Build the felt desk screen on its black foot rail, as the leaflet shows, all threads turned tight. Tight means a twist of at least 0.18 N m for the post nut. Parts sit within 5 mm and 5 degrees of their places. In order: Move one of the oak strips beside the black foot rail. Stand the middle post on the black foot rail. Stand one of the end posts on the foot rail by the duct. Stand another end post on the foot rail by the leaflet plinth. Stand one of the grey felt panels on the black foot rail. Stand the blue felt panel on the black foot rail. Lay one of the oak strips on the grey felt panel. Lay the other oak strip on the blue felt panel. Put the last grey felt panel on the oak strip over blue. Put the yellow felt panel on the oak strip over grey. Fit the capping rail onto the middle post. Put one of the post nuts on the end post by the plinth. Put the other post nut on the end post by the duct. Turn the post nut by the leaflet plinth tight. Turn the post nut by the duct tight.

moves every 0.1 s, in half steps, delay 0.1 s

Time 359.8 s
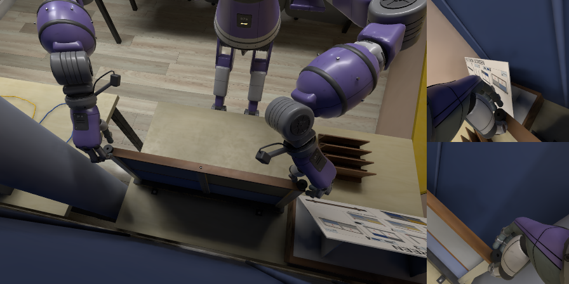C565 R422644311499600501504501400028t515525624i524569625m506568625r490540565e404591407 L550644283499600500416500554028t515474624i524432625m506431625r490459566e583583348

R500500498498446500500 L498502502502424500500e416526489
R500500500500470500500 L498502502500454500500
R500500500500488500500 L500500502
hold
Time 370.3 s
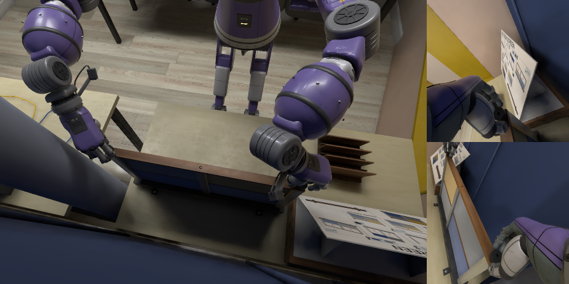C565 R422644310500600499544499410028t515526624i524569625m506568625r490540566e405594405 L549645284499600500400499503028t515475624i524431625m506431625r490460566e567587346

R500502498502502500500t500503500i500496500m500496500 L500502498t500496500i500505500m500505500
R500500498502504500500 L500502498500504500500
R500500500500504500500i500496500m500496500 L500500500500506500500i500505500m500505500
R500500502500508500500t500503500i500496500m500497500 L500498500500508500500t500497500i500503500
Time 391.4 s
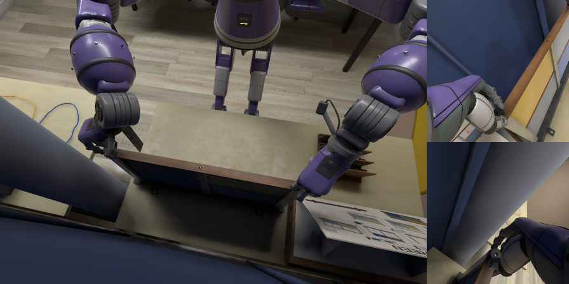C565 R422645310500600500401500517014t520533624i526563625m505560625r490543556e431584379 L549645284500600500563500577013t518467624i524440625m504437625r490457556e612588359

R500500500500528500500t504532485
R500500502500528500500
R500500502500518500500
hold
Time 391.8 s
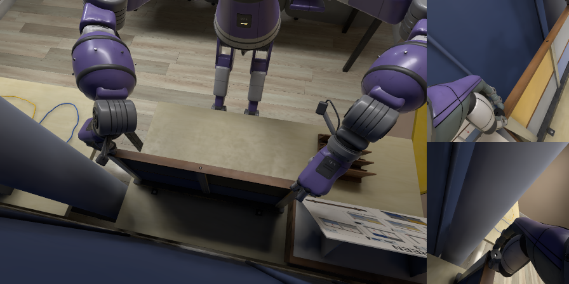C565 R422645310500600500406500533016t517531624i521564625m505560625r490543556e434586376 L549645284501600500563499577013t518467624i524440624m504438625r490457556e612588359

hold
R500500500502500500500t506530487i499482493m500488494 L504498498500498500500t495472488i498512496m501515494
R500500500500494500500t502513496i500492498m500495498e498490502 L504498498500492500500t495488496i499505498m501506498
R500500502500478500500t500499500i500501500m500501500 L504500498500478500500t500501500i500499500m500499500e498484502
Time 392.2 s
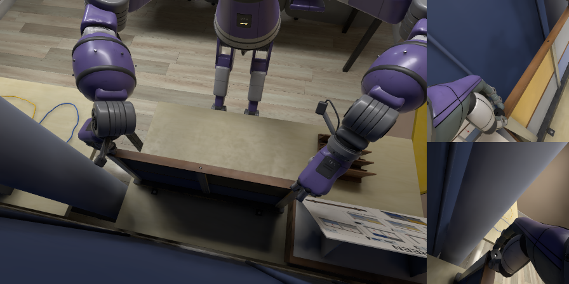C565 R422645310500600500406500534016t517531624i521564625m505560625r490543556e435587375 L549645284500600500562499578013t518467624i524440625m504437625r490457556e612588359

R500500502500458500500t500499500 L504500500500460500500
R500500500500434500500t500498500i499502500m500502500 L502500500500442500500t500502500i499499500m500498500
R500500500500412500500t499498500i499502500m500502500 L502500498500428500500t499502500i499499500m500498500
R500498500500402500500t499496500i500504500m500505500r500500501e430482570 L500500498500420500500t499504500i499497500m500496500r500500501e464470486
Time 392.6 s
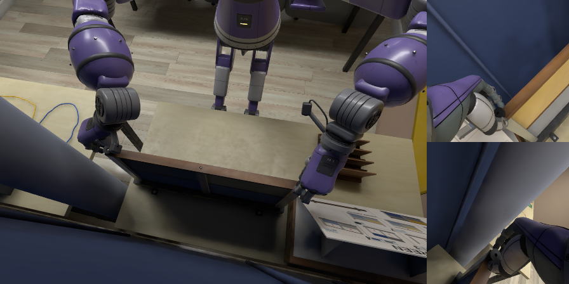C565 R422645310499600500400499497021t517528624i521567626m505562625r490543556e428583381 L549645284500600501533499594019t518470624i524437625m504435625r490457556e611584359

R500498500500400498500t498495500i501505499m500507500r500498505 L500500500500416500500t498505500i500494500m501495500r500502505
R500500500500406498500t498497500i502503500m501507500r500499505 L498498498500420500500t498504500i499493500m501497500r500503506
R498502500500420500500i502500500m501503500r500499505e452508558 L498502498500432498500t498502500i500496500m502500500r500502507
R498500500498452500500i502498500r500499506 L498498498500460498500i500500501m501501500r500500505
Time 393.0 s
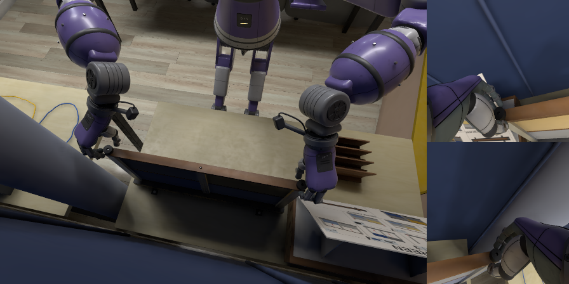C565 R422645310500600500426500433031t516524624i522571625m506569625r490541560e414582395 L549645284500600501476499597029t516475624i524430625m505430625r490460561e602580355

L500500500500486500500i500502500r500500504
Lt499500500
Ri500499500
R498496498t500497500i500503500m500503500r500500501 L500496500t499503500i500497500m500497500
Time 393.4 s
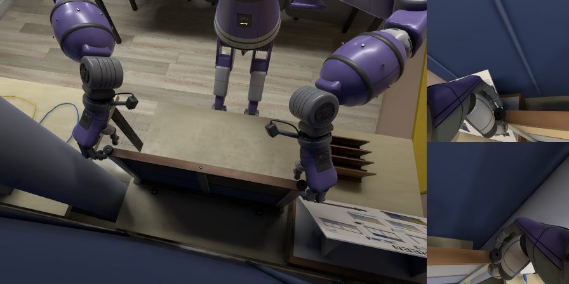C565 R422645310499600500436499423030t515524624i524569625m506569625r490540565e411582400 L549645284500600501465499594028t515475624i524432625m506431625r490460565e598579354

R498480500t500491500i500509500m500509500 L500480500t500509500i500491500m500492500
R500462502500498500500t500490500i500510500m500510500e498494502 L500462502t500510500i500489500m500490500e501478508
R503456512500496500500e496482515 L501454512500504500500t500508500i500492500e508472515
R505460526500494500500 L505460526500508500500
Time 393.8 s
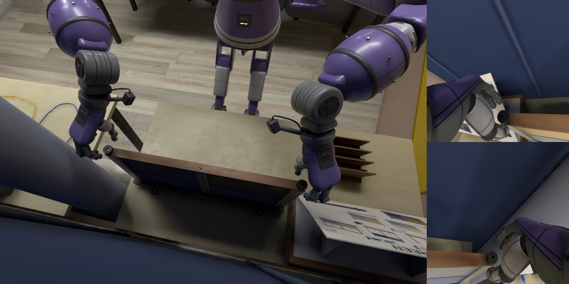C565 R422639311500600500436499423047t515516624i524578625m506578625r490540566e411581400 L549640284500600500465499594045t515483624i524423625m506423625r490460566e598577354

R509470547500492500500 L510472549500510500500
R514478567500490500500 L514478569500512500500
R517480583502486500500 L518478585500514500500
R520478590502486500500e466508576 L521476592500516500500
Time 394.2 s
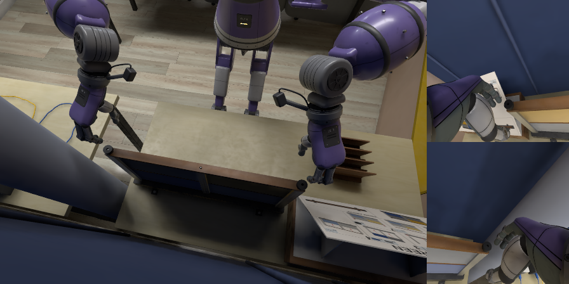C565 R424634322499600499442499419050t515514624i524579625m506579625r490540566e407579409 L552634295500600500473500596050t515486624i524421625m506421625r490460566e606573360

R520480588502486500500 L518480591502516500500
R519482582502486500500 L517482583502514500500e555516540
R513486565502490498500 L513486565502512500500
R509490545502494498500 L509490545502508500500
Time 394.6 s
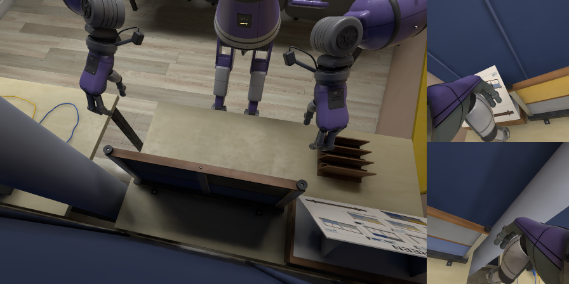C565 R428629340499600499450499413050t515514624i524579625m506579625r490540566e400582424 L555629314500600500484500599050t515486624i524421625m506421625r490460566e619574369

R505496524502496500500 L505494524502504500500
hold
hold
hold
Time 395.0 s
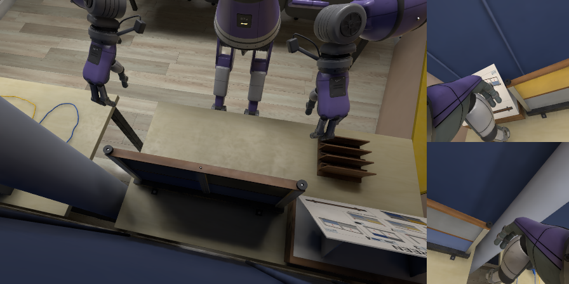C565 R429628344500600500452500412050t515514624i524579625m506579625r490540566e399584430 L556628318500600500486500599050t515486624i524421625m506421625r490460566e623576373

hold
hold
hold
hold
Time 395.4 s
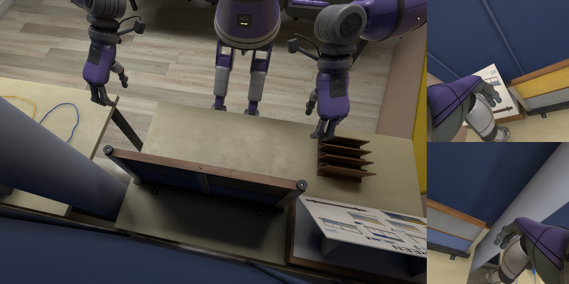C565 R429628344500600500452500412050t515514624i524579625m506579625r490540566e399584429 L556628318500600501486499599050t515486624i524421625m506421625r490460566e623576372

hold
hold
hold
hold
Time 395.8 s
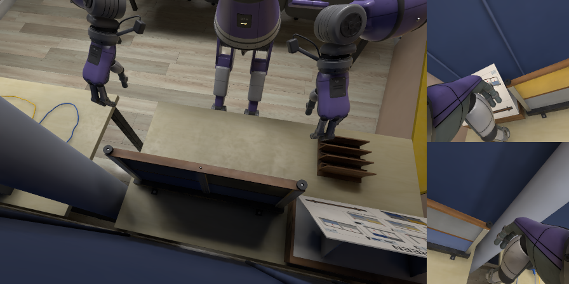C565 R429628344500600500452500412050t515514624i524579625m506579625r490540566e399584429 L556628318500600501486499599050t515486624i524421625m506421625r490460566e623576372

done
